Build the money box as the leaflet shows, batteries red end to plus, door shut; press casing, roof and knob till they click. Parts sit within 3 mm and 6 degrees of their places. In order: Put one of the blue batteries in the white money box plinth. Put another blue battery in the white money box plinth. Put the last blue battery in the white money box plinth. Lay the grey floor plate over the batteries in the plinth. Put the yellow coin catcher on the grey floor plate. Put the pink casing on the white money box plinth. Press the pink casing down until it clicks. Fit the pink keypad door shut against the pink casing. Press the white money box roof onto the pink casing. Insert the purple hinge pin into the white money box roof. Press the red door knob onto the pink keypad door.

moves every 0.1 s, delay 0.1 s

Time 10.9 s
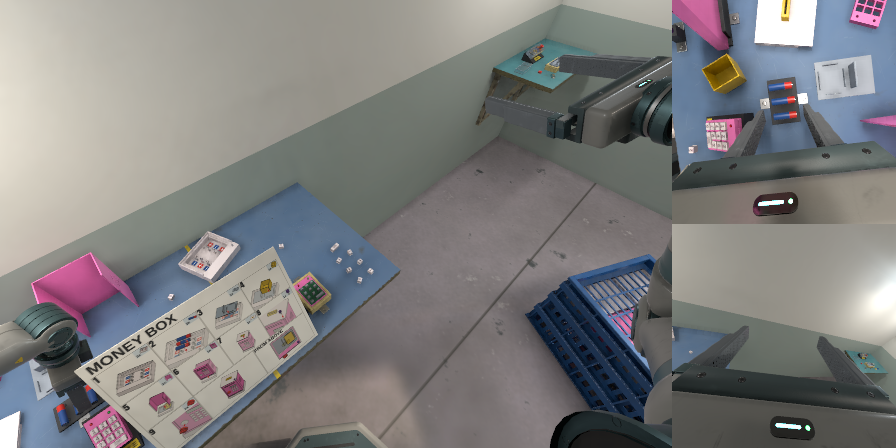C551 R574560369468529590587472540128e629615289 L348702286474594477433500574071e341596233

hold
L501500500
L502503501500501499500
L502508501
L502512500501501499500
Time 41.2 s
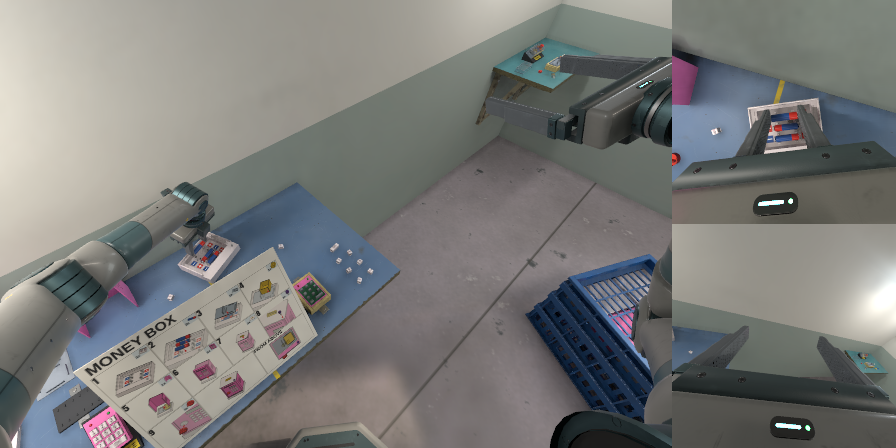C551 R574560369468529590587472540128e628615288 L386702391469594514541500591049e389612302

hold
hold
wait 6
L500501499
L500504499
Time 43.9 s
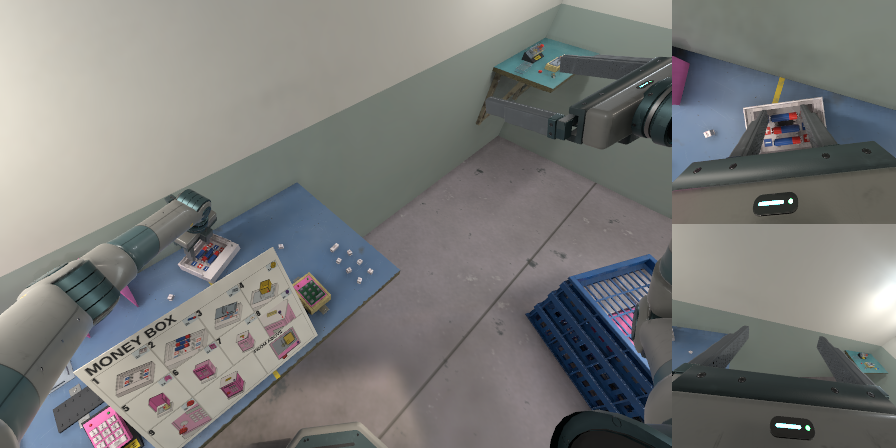C551 R574560369468529590587472540128e628615288 L386708391469594514541500591060e393614303

L493470482
L489463468
L484461455500500500497
L479464441e440486454
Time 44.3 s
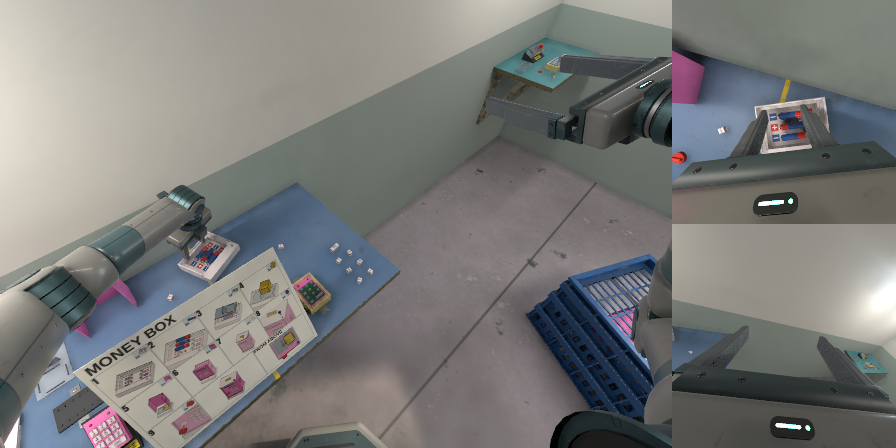C551 R574560369468529590587472540128e628615288 L385700386469594514541500591060e383612298

L475468433500500500497
L472474429
L470478427499501499496
L467482428497505499500
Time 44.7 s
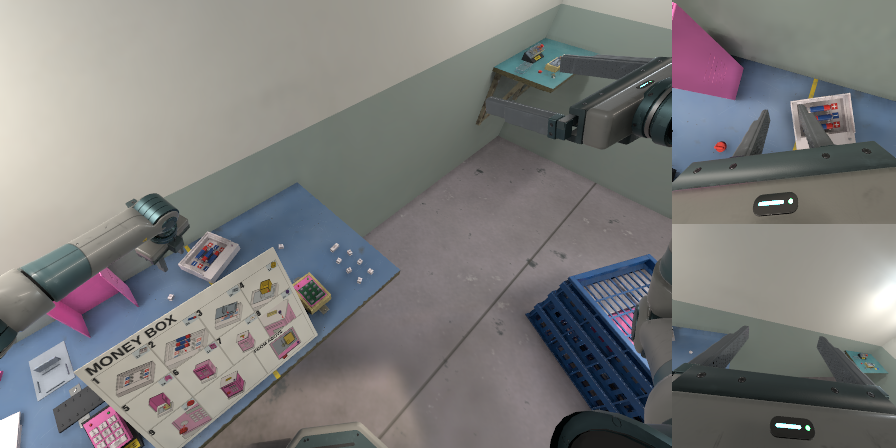C551 R574560369468529590587472540128e628616289 L378689367468594515541499591054e363608281

L464485430495512499497
L462488434491522498500
L459490438489531498496
L456493442487539497500
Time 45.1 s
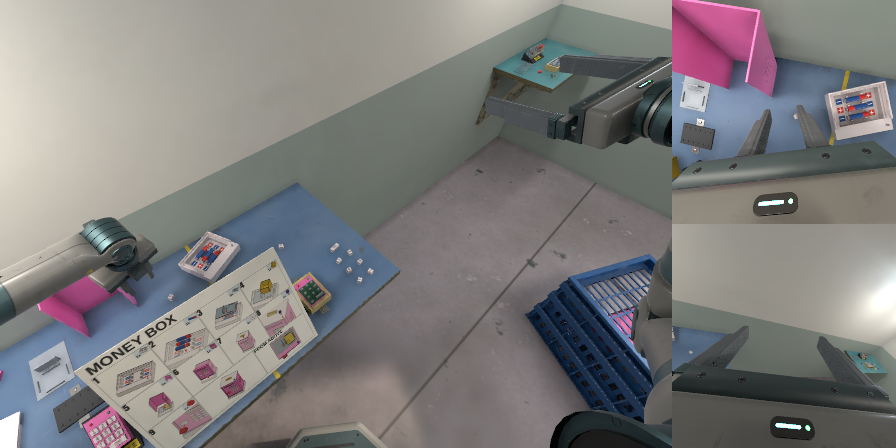C551 R574560369468529590587472540128e628616289 L367684345471594515551502586047e348599262

L454495445487544497497
L451498449487547497500
L449500453488548496496
L448503458490547496500
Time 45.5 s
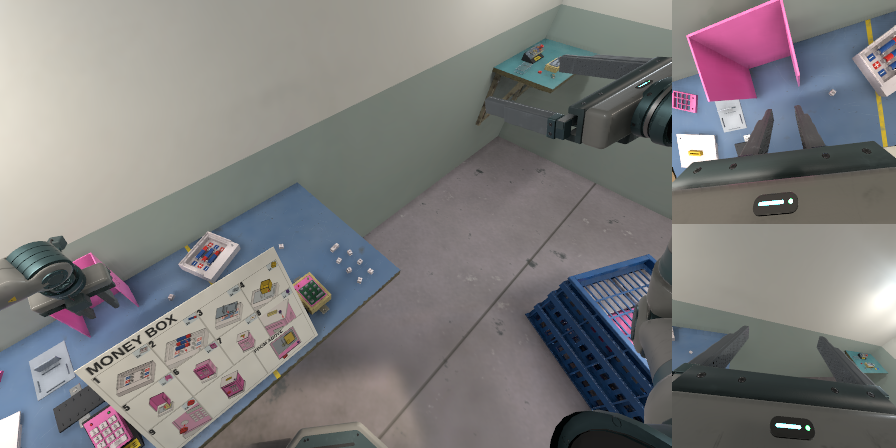C551 R574560369468529590587472540128e629616289 L352682327480597513584511553040e337583246

L449505463492546496500
L451508467494544496500
L452512471495542496500
L454516474495541496500
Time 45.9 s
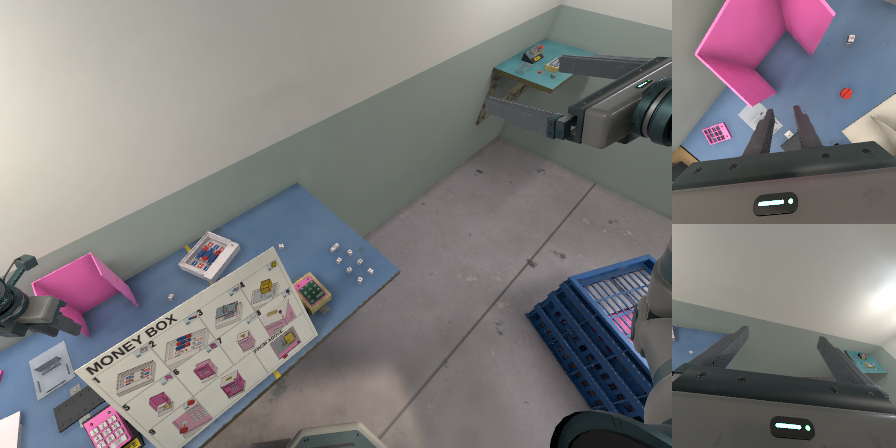C551 R574560369468529590587472540128e629616289 L335684315490599510600509503036e333573236

L457521478497541496500
L461526480498541496500
L466532484499539497500
L471535488499537497500
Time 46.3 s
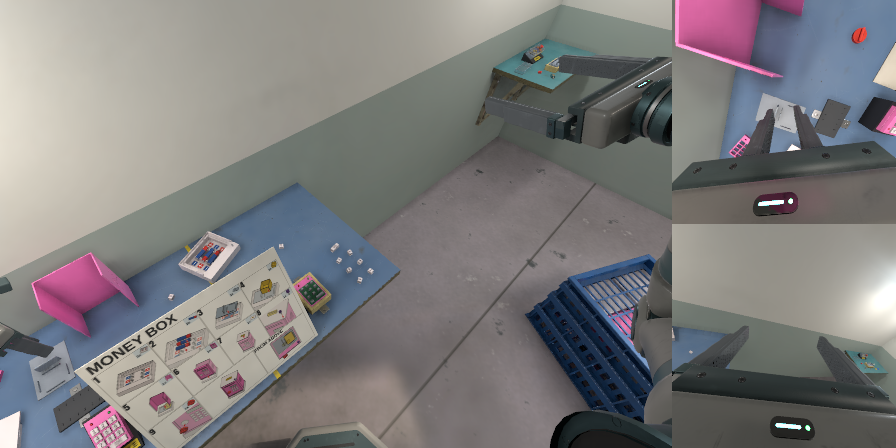C551 R574560370468529590587472540128e629616289 L320691307500600508591503458036e333573235

L480532492499530498500
L488524495500522498500
L495515498500513499500
L498507498
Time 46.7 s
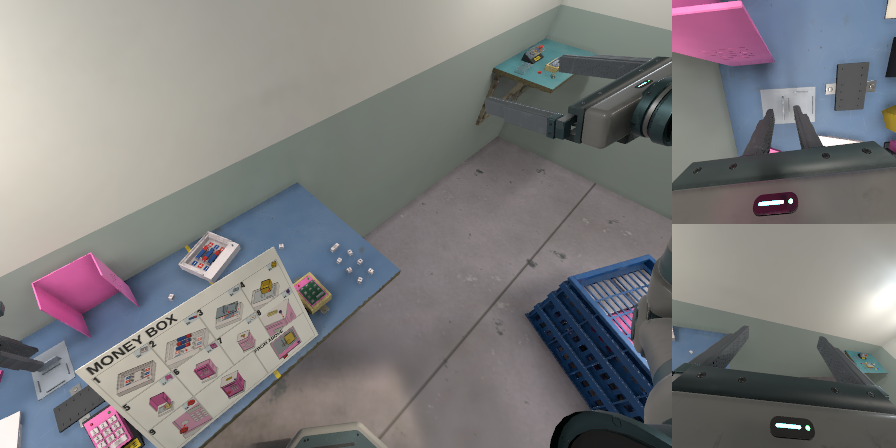C551 R574560369468530590587472540128e629615289 L313702304507600506570500429036e336582239

hold
hold
L501499499
hold
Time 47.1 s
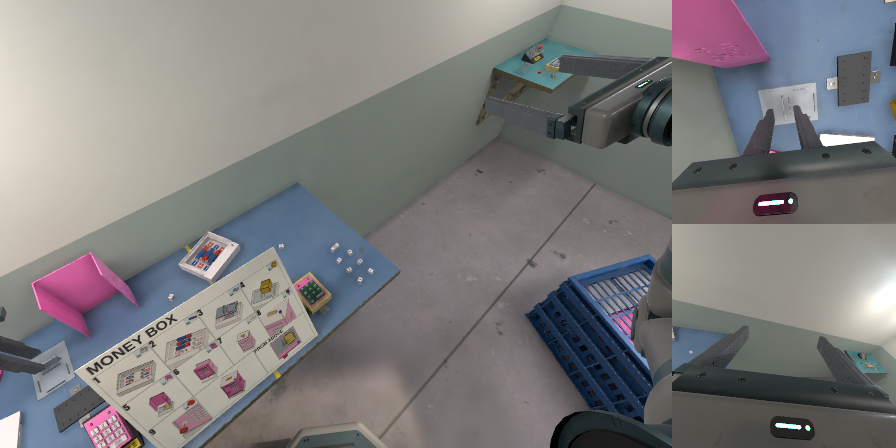C551 R574560369468529590587472540128e629616289 L312704304507600505566499425036e337584240

hold
hold
hold
L502498500
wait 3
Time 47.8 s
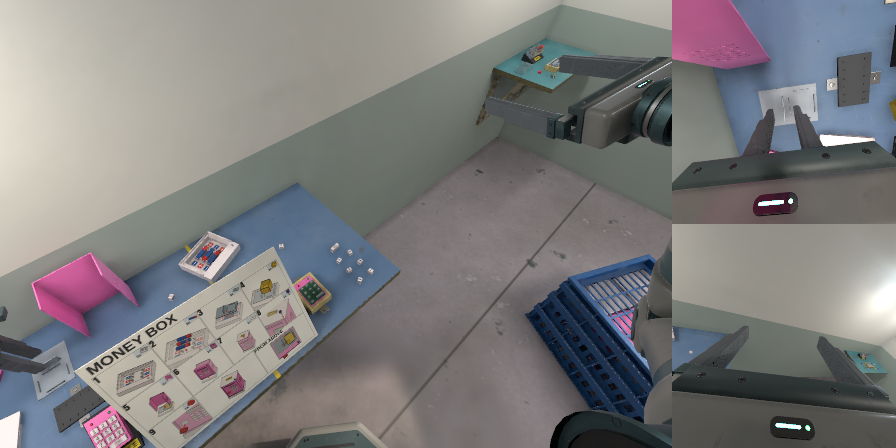C551 R574560369468529590587472540128e629616289 L312704304507600505566499425036e337584240

L501503500
L502509500
L503516501501501501500
L503520501
L502518501
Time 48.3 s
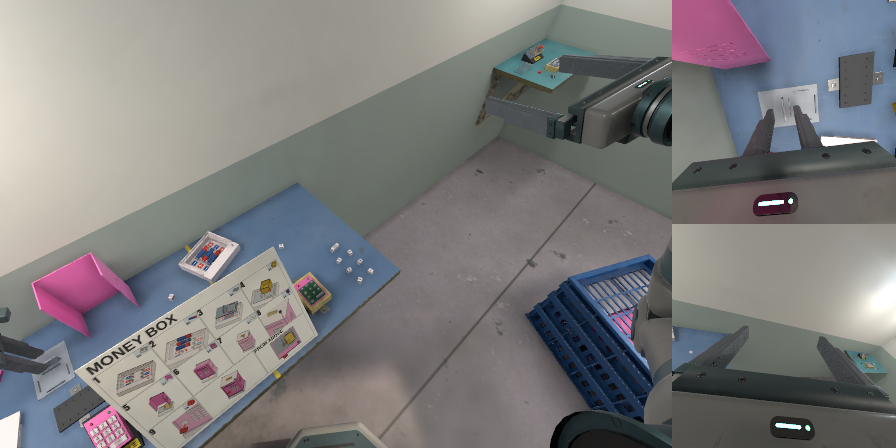C551 R574560369468529590587472540128e629616289 L312706305507600505566499425036e337586241

L502512500
hold
hold
hold
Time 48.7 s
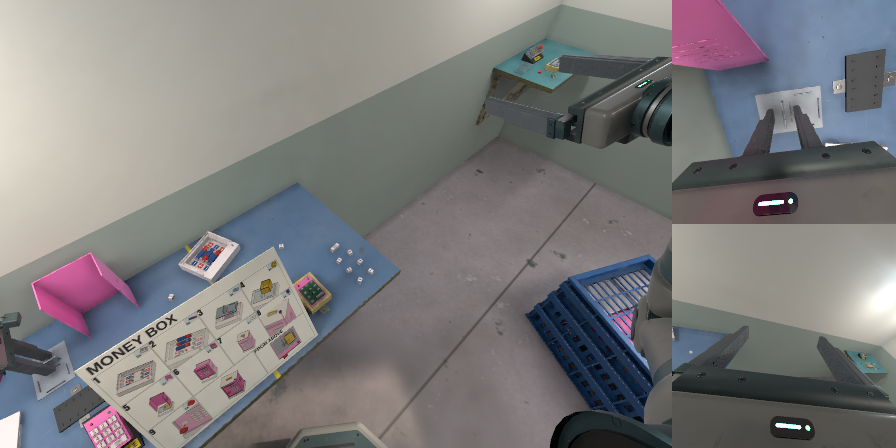C551 R574560369468529590587472540128e629616289 L313711305506600506565500424036e339590243

L501499499500500500464
hold
hold
hold
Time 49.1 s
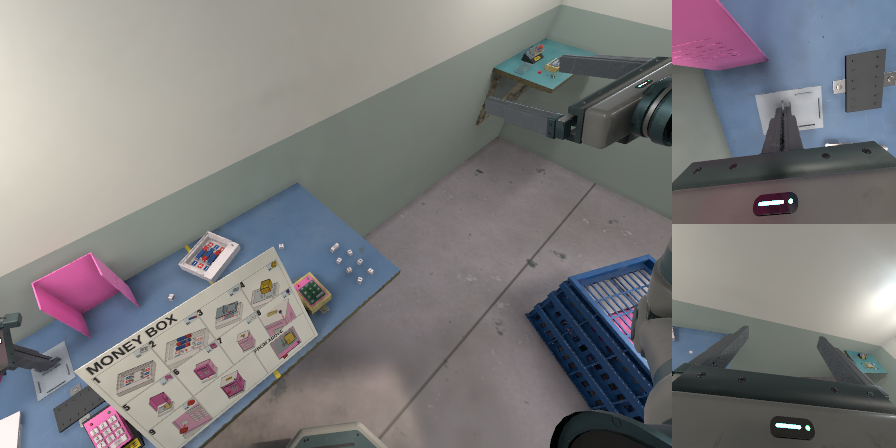C551 R574560369468529590587472540128e629616289 L313712305506600506565500424002e339590243

L500498500
L500496500
L501493500
L501487499
L501481499
L501479499
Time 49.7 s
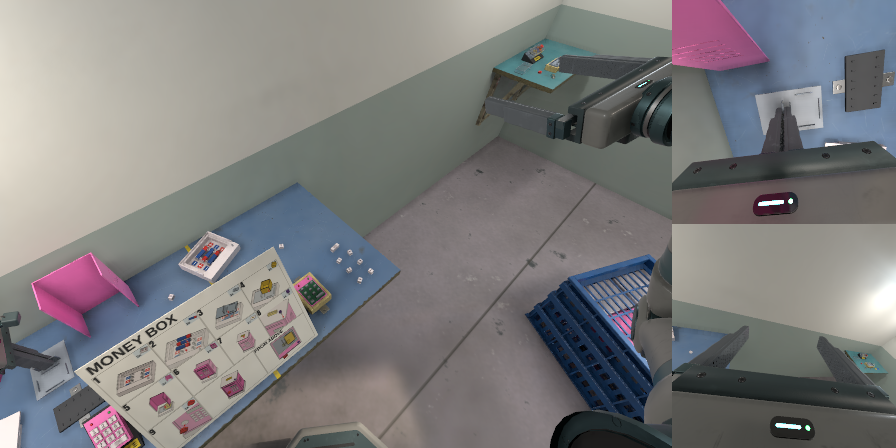C551 R574560369468529590587472540128e629616289 L313710305506600506565500424002e339589242

L501481499
hold
L501493499
hold
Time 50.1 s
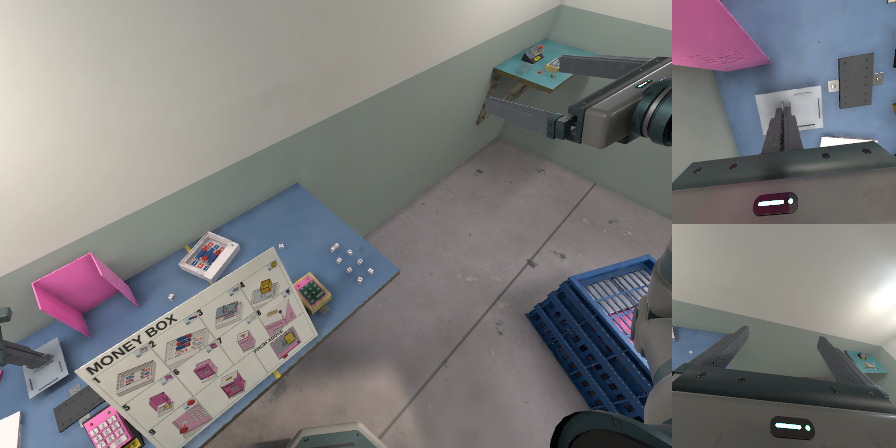C551 R574560369468529590587472540128e629616289 L313704305506600506565500424002e337584240

hold
hold
L502493499500497500500
L503485498500492500500
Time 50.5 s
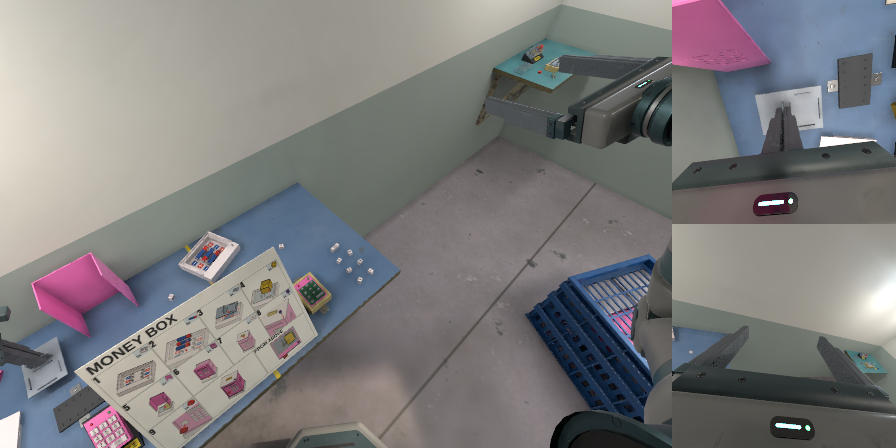C551 R574560369468529590587472540128e629616289 L313704305507600506565500424002e337584240

L506470497500483500500
L510455495500475500500
L517441495500466500500
L523432495500460499500
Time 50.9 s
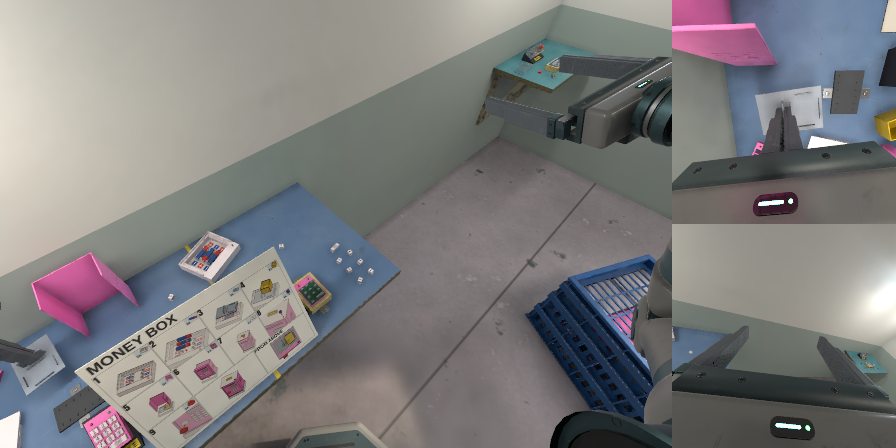C551 R574560369468529590587472540128e629616289 L315694304505600507579501439002e335577236

L530428499500456499500
L536429503500454499500
L543435510500454499500
L548442517500454499500
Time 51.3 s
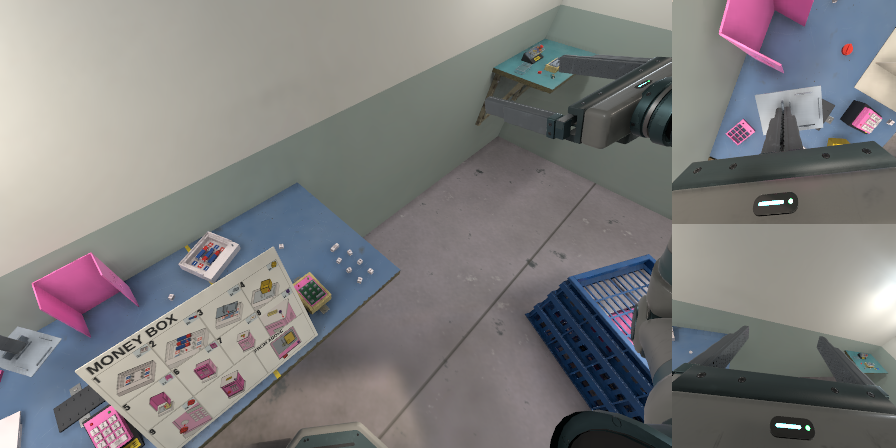C551 R574560370468529590587472540128e629616289 L324672304501600509599501483002e331561228

L553453527500454499500
L556463533500454500500
L559477540500454500500e503530536
L560487545500454500500
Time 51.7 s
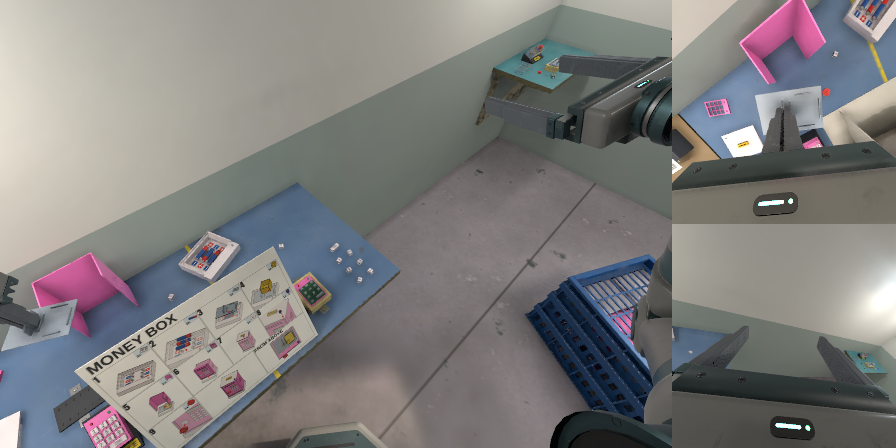C551 R574560370468529590587472540128e629616289 L341657313497600508594500534002e331558228

L558499550500454500500
L556507553500455500500
L553516554500459500500
L550521556501466500500
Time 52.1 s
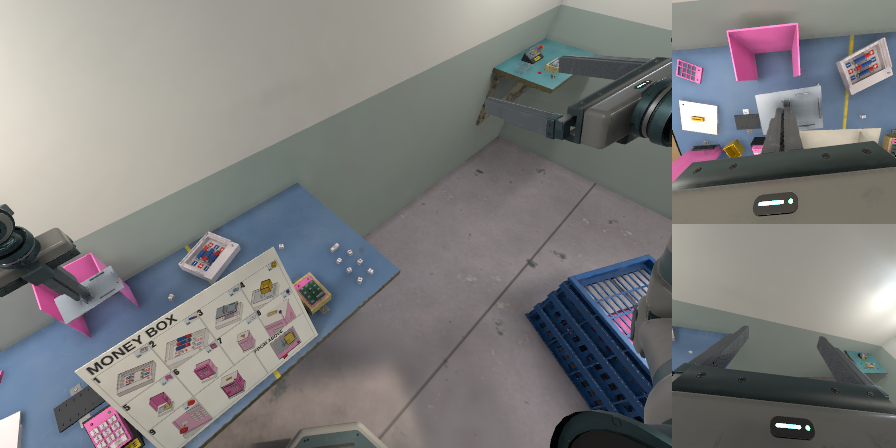C551 R574560369468530590587472540128e629616289 L359657329493600505565501576002e334572244

L546527557501476500500
L542530558501485501500
L539535558
L535537559501497501500
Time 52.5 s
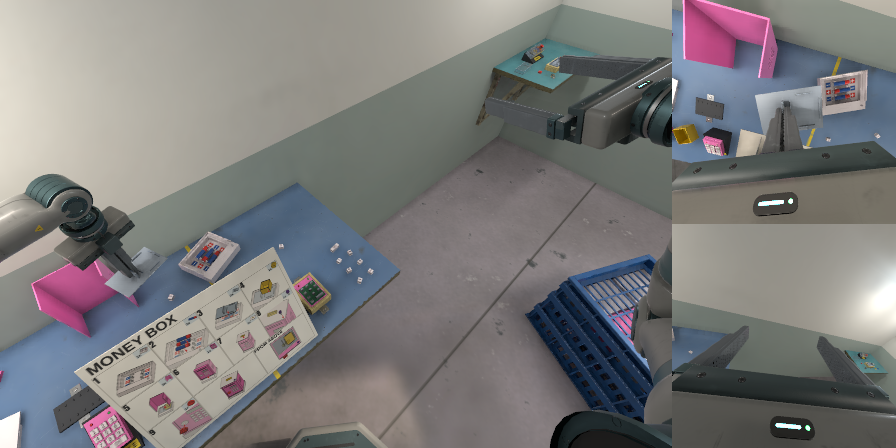C551 R574560369468530590587472540128e629616289 L374666348492600503542501591002e344588265

L532541559
L528543559
L526547556
L523549553
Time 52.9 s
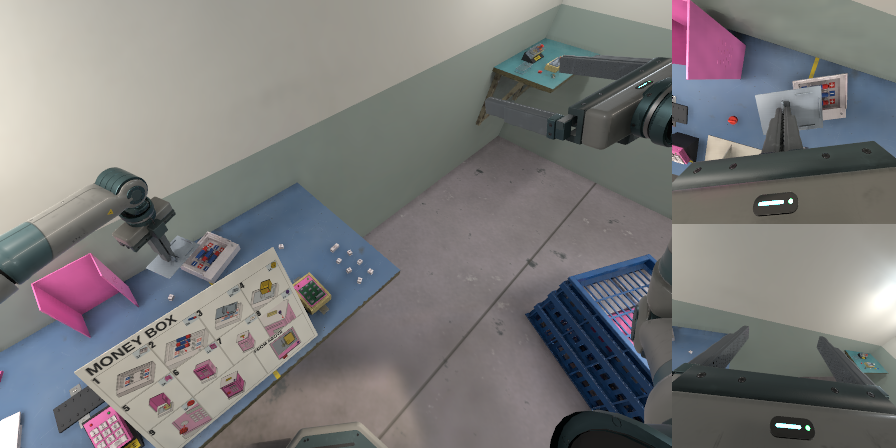C551 R574560369468530590587472540128e628616289 L385680367492600502541501591002e359599284

L519549545
L514545536
L509535524
L505525514
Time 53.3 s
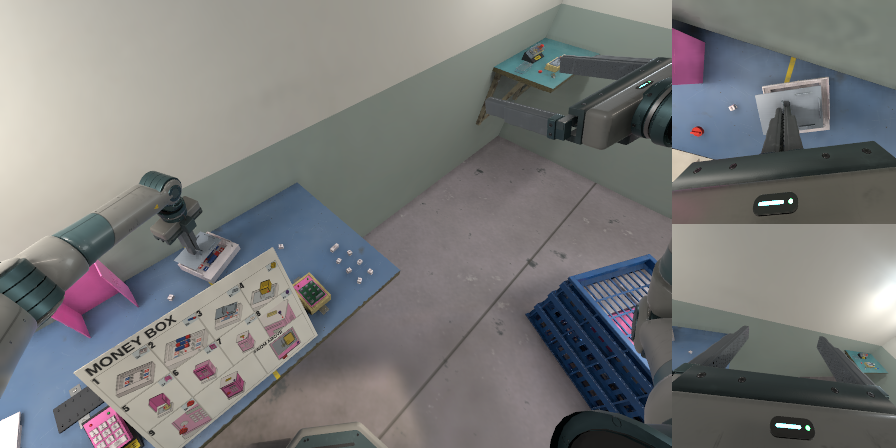C551 R574560369468530590587472540128e628615288 L391696382492600502541501591002e377605298

L501514506
L500507502
hold
hold
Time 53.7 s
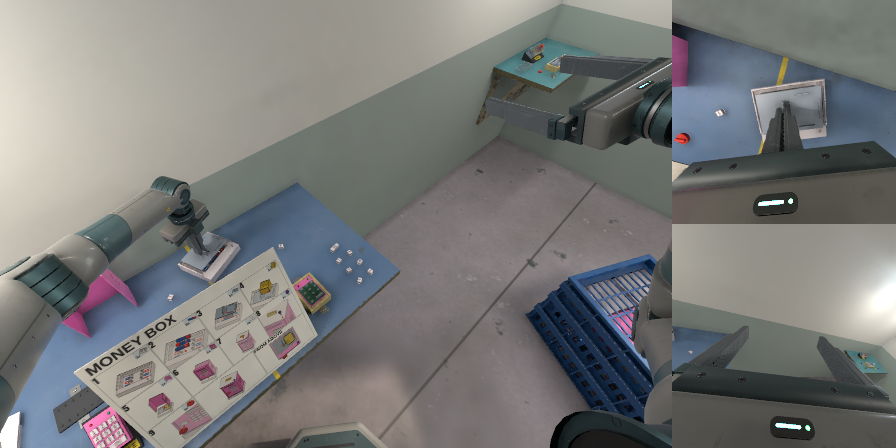C551 R574560369468529590587472540128e628616288 L392701385492600503541500591002e384608302

hold
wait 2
L499499498
L498499498
hold
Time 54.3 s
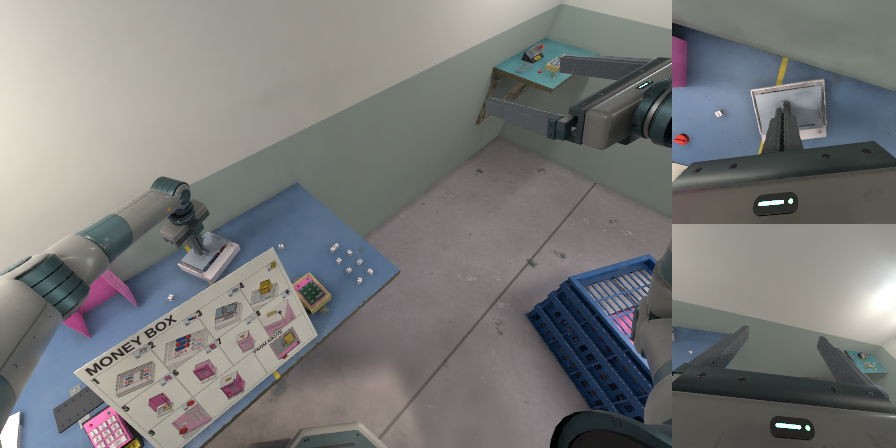C551 R574560369468529590587472540128e628616288 L392701385491600504541500591002e384608302

hold
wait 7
L500500499501500501500
L500502499503500501500
L500505500505500503500
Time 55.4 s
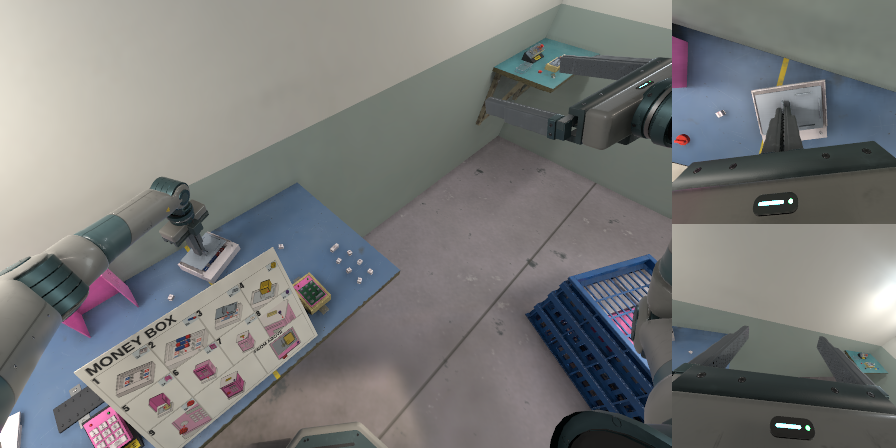C551 R574560369468529590587472540128e628616288 L391701385491600504541500591002e384608302

L500507500506500503500
L500507501505500503500
L500506500
L501504499
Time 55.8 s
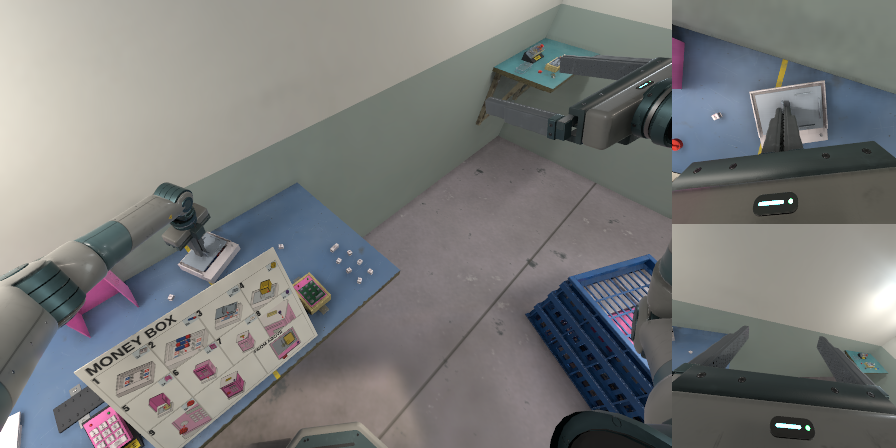C551 R574560369468529590587472540128e628616288 L391703385488599509541497591002e383609300

L501502498
L501500496
L501499495
L501499495
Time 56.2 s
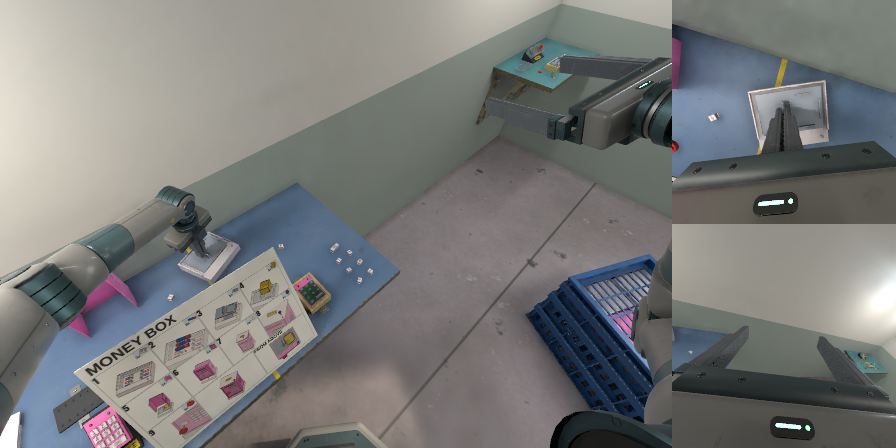C551 R574560369468529590587472540128e628616288 L392705385487599510541496591002e383610299

L501499496500500499500
L500501497498500498500
L500502498496500497500
L500503499495500497500
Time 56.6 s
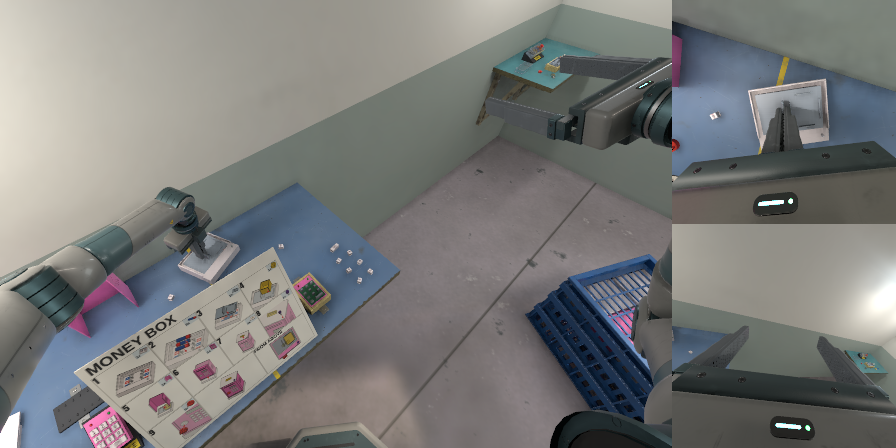C551 R574560369468529590587472540128e628616288 L392705384488599510541496591002e382610298

L500503499495500497500
hold
L500501499
hold
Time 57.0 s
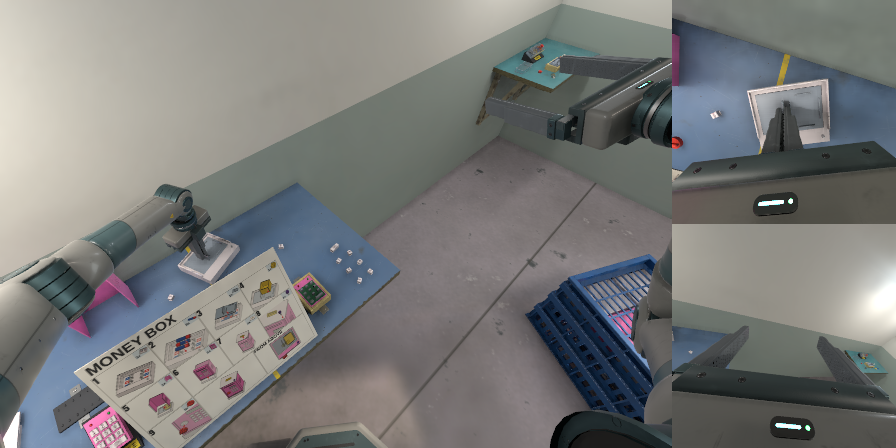C551 R574560369468529590587472540128e628616288 L392706384492600504541500591002e386610302

hold
hold
hold
L500500499500500500517
hold
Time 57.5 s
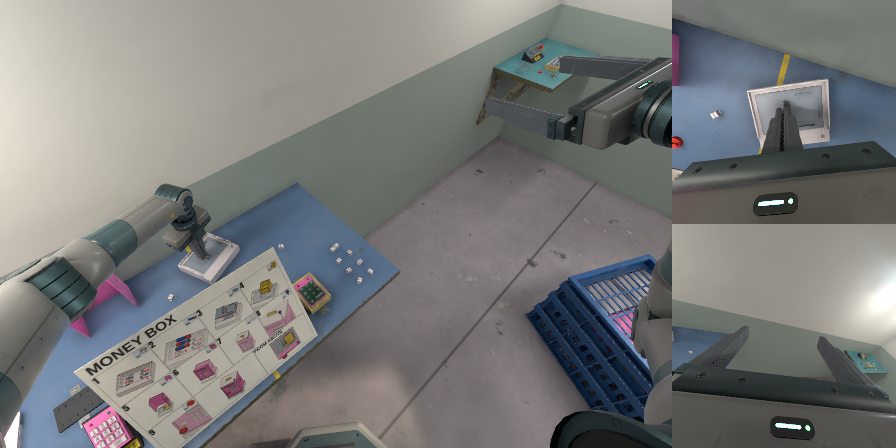C551 R574560369468529590587472540128e628616288 L392706384492600504541500591005e386610302

hold
hold
R499496501 L499497499
R499492505 L499494499
R498484515 L498485497
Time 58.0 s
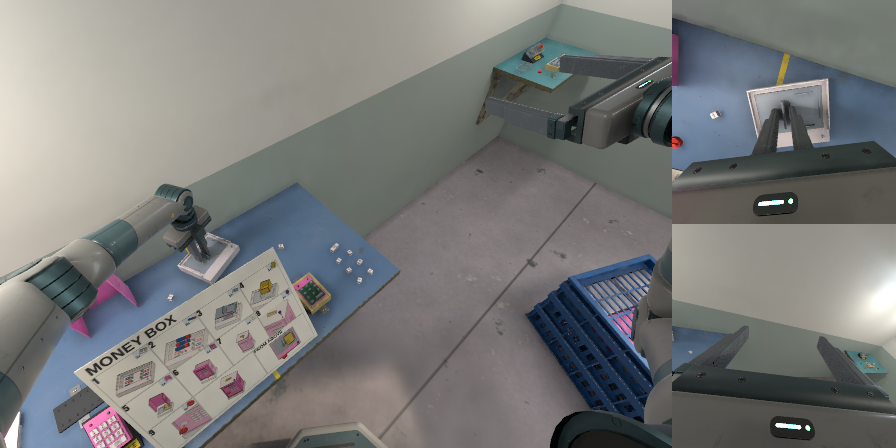C551 R574560369468529590587472540128e628615289 L392706384492600503541500591019e386610302

R497473527 L498475495501501500500
R496460534 L494462491502504501500
R496448533 L490452484504506503500
R497440518e496448546 L484446476505509505500
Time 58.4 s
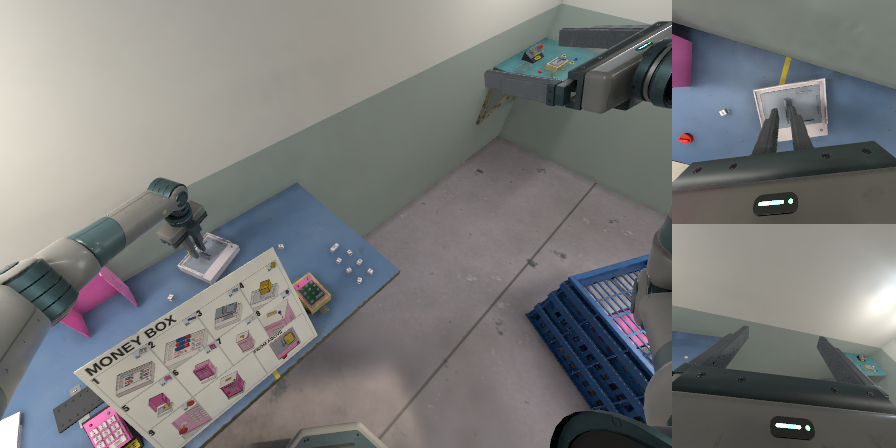C551 R573551378468530590587472540128e628608297 L391698382491599505543499590019e381608299

R499436496 L479443466507511506500
R501439476e511444522 L475444458507513507500e443472455
R503447463e523445505 L472447453508514508500
R504460463e525454495 L470450450508514508500
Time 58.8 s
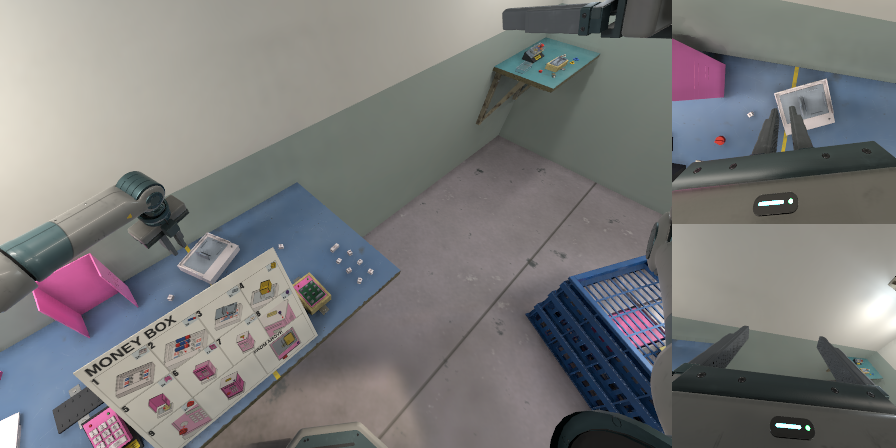C551 R573532378468530590587472540128e629590309 L385680372485598515554496584019e363600287

R504473470e521465491 L470452448507514509500
R502484482e514479492 L469454448507514509500
L468455448506514510500
R500497497 L468457448506514510500
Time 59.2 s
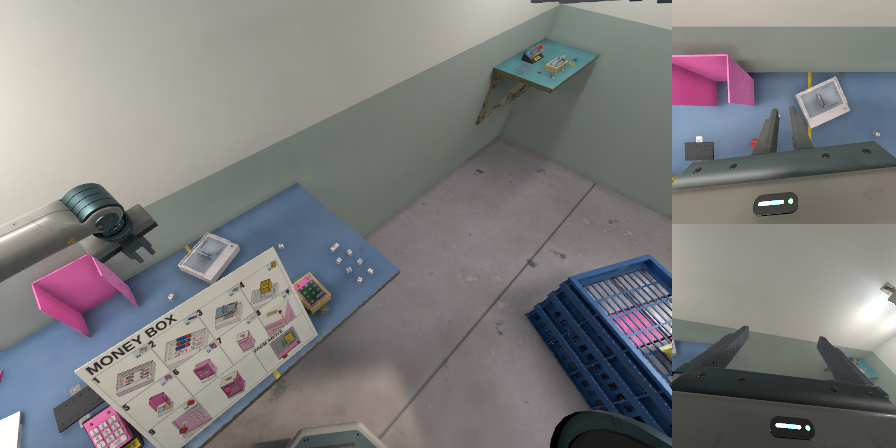C551 R574523370468529590587472540128e636577308 L374664357478594527567495574019e346590270

L469457449506513511500
L472460452505511509500
L477464459505509508500
L482472468503507506500
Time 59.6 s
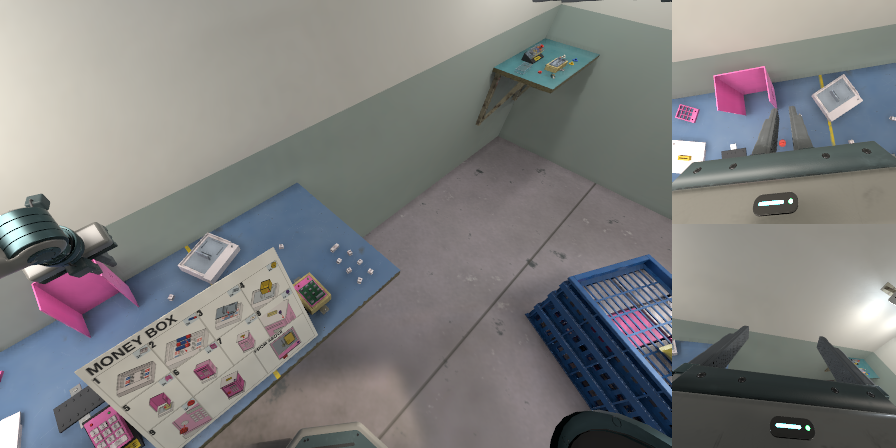C551 R574523369468529590587472540128e638576307 L365651341472589537577498564019e336576250

L488481478
L493488487
hold
hold
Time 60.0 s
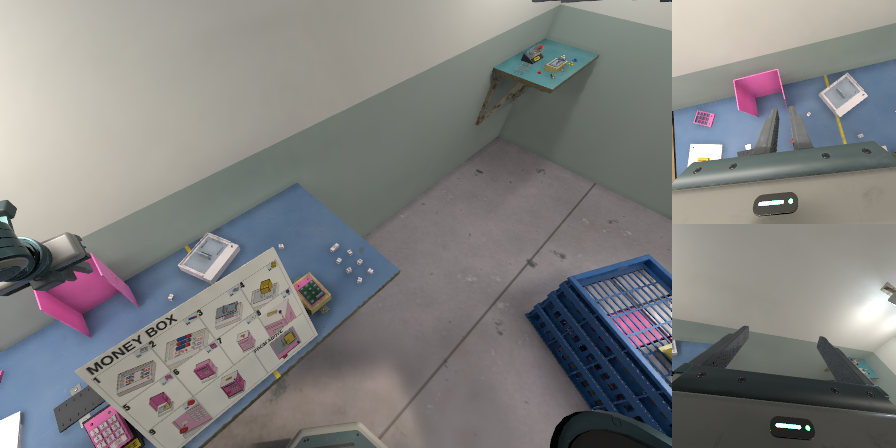C551 R574523369468529590587472540128e637576307 L360645334470587540580500560019e333568240

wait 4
R501499498 L500499499
R501498497
hold
R501498497
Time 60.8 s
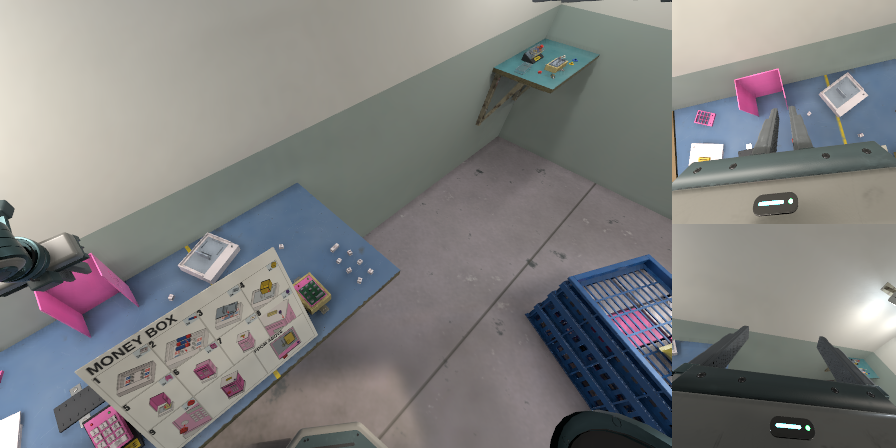C551 R574523369468529590587472540128e638576307 L360644333470587540580500560019e332567239

hold
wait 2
B500500501
B499501506
B498503514
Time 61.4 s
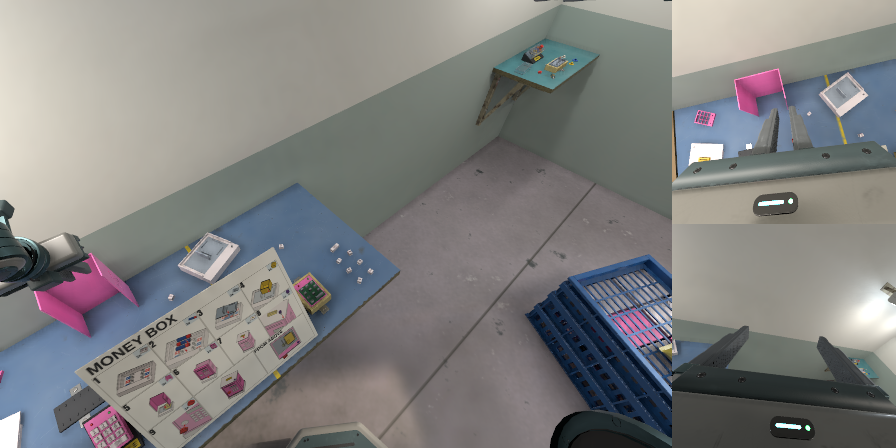C551 R574522369468529590587472540128e638576307 L360644333470587540580500560019e332567239

B497505522
B495506530
B494508539
B493510547
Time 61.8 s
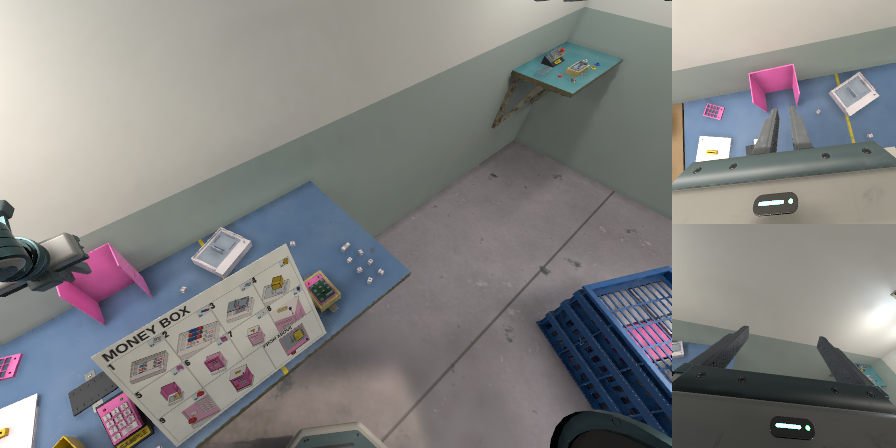C551 R574522369468529590587472540128e637576307 L360644333470587540580500560019e332567238

B492511554
B490512560
B489513566
B488515572
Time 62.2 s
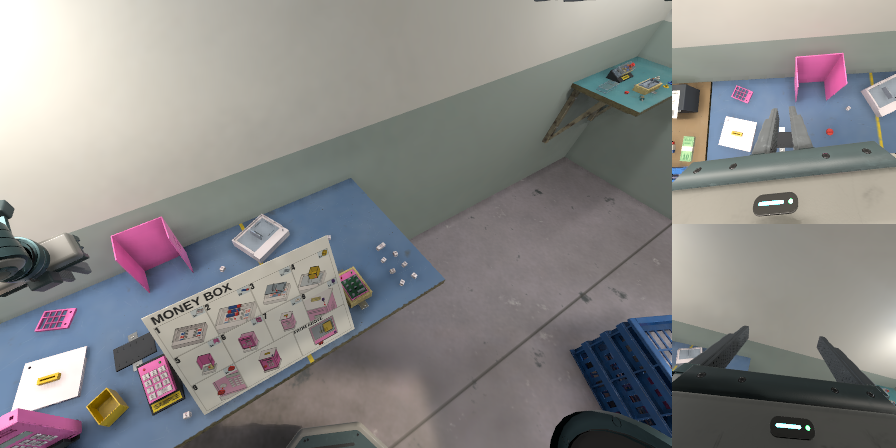C551 R574522369468530590587472540128e638576307 L360644333470587540580500560019e332567238

B488515577
B487516580
B487516583
B486517585
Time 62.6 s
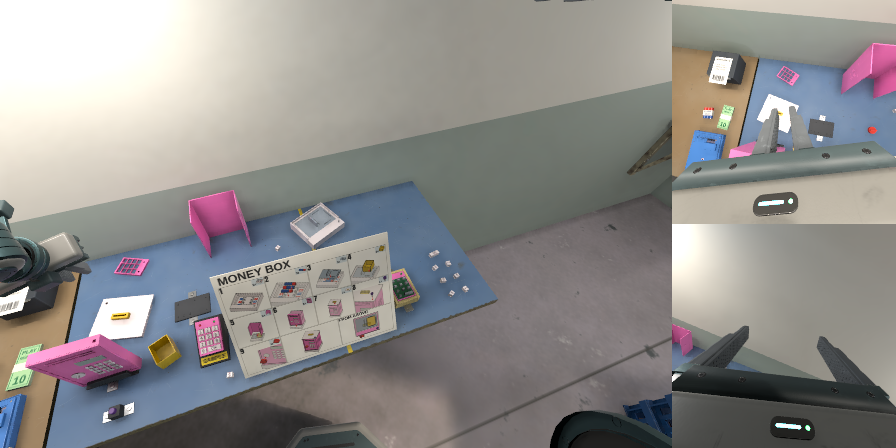C551 R574522369468529590587472540128e638576307 L360644333470587540580500560019e332567238

B486517587
B486518587
B486517587
B486517585
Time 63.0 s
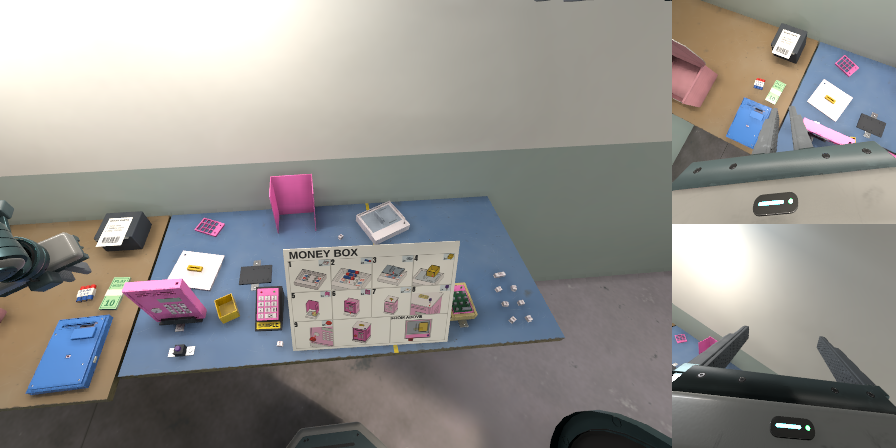C551 R574522369468530590587472540128e638576307 L360644333470587540580500560019e332567238

B486517583
B487516580
B488515577
B489514572
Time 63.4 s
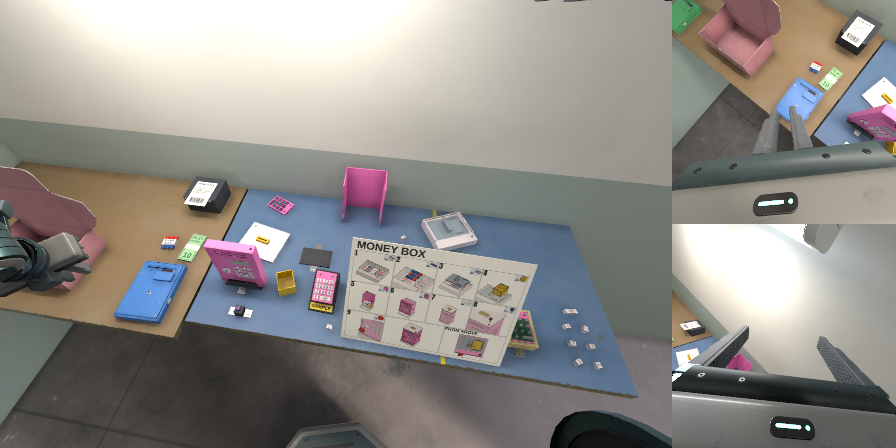C551 R574522369468530590587472540128e638576307 L360645333471587540580500560019e333567238

B490514567
B490512561
B491511554
B493509547
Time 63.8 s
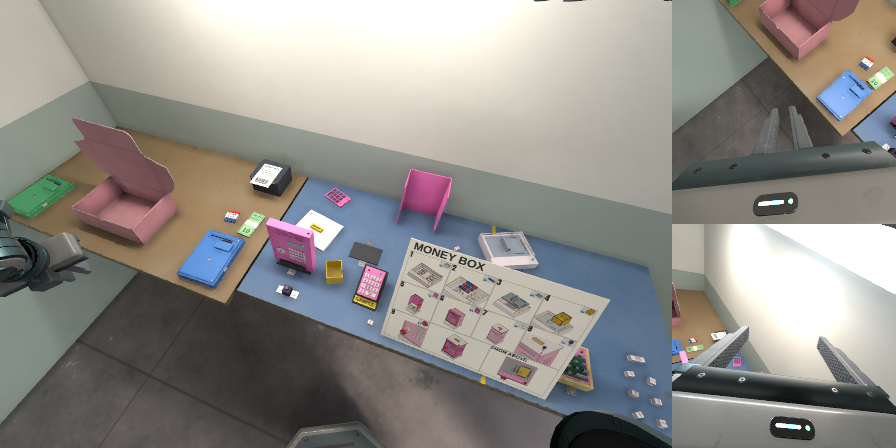C551 R574522369468530590587472540128e638576307 L360645333471587540580500560019e333567239

B494508540
B495506532
B496505523
B498503514
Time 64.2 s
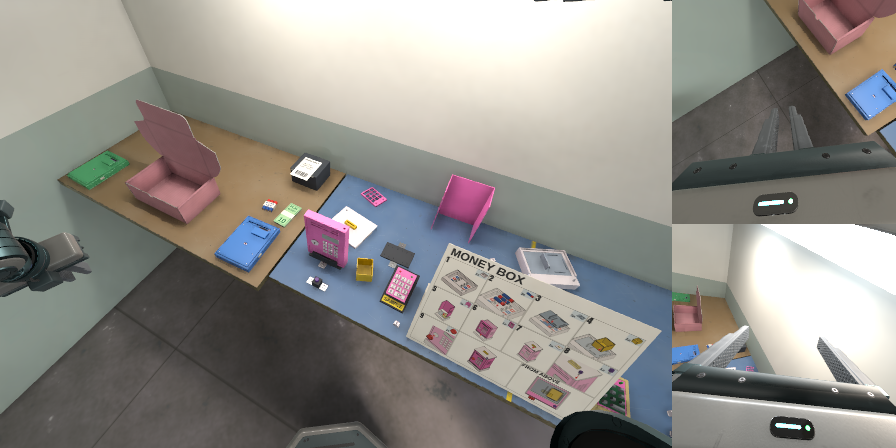C551 R574522369468530590587472540128e638576307 L360645334471587540580500560019e333567239

hold
hold
hold
R499505499498501500500e502499499
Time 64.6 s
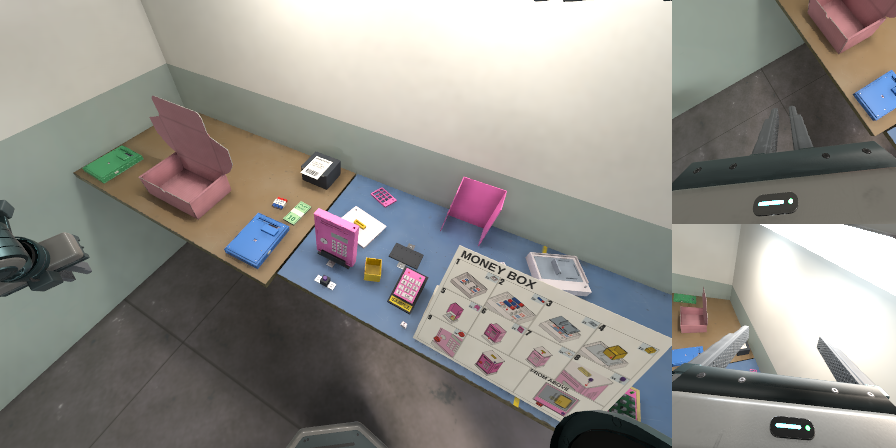C551 R574522369468529590587472540128e638576307 L360645334470587540580500560019e333567239

R494512498496502501500e505496495
R488526497492503502500e506496493
R483540497488505503500e509495491
R480557497483507503500e508497493
